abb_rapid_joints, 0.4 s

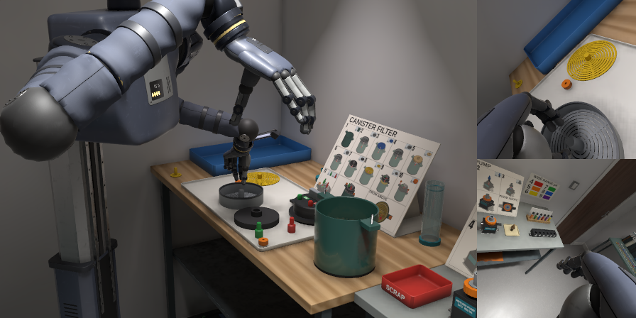R joints 75 68 -43 129 -105 99 -127, 448 -278 1362, 0 0 -100, 100 0 0, 96, tips 15 -12 123, 21 106 124, 4 106 125, -13 107 122, -28 104 102. L joints -47 34 28 109 12 -92 119, 123 580 935, 0 -1 -100, 59 -81 0, 33, tips 15 -23 124, 24 -71 126, 6 -70 126, -10 -40 66, -22 -39 60. Torso joints 923. Base. Camera 667 -1116 1578, -29 91 -31, 95 31 -1
T_ROB_R: MoveAbsJ [74.8,67.7,-42.9,129.1,-105.4,98.7,-127.5], vmax, fine, tool0;
T_ROB_R: g_MoveTo 96.0;
T_ROB_R: Set_thumb [14.9,-12.0,123.1];
T_ROB_R: Set_index [21.1,105.6,124.2];
T_ROB_R: Set_middle [3.9,106.3,125.3];
T_ROB_R: Set_ring [-12.5,106.7,121.6];
T_ROB_R: Set_little [-28.1,104.4,102.2];
T_ROB_L: MoveAbsJ [-46.7,33.6,27.9,108.6,11.6,-92.1,118.6], vmax, fine, tool0;
T_ROB_L: g_MoveTo 32.6;
T_ROB_L: Set_thumb [15.2,-23.0,123.9];
T_ROB_L: Set_index [23.6,-70.7,125.8];
T_ROB_L: Set_middle [6.0,-70.5,125.8];
T_ROB_L: Set_ring [-10.0,-40.4,66.4];
T_ROB_L: Set_little [-21.6,-39.1,60.0];
Set_torso [923.2];
Set_base [0.0,0.0,0.0];

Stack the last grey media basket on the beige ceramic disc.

T_ROB_R: MoveAbsJ [74.8,67.6,-42.9,129.1,-105.5,98.7,-127.5], vmax, fine, tool0;
T_ROB_L: MoveAbsJ [-45.9,33.4,26.9,107.2,10.8,-91.2,118.7], vmax, fine, tool0;
T_ROB_L: g_MoveTo 32.9;
T_ROB_L: Set_thumb [15.3,-22.7,123.9];
T_ROB_L: Set_index [23.5,-70.6,125.9];
T_ROB_L: Set_middle [6.5,-70.7,125.4];
T_ROB_L: Set_ring [-10.1,-40.3,65.8];
T_ROB_L: Set_little [-20.9,-38.9,59.7];
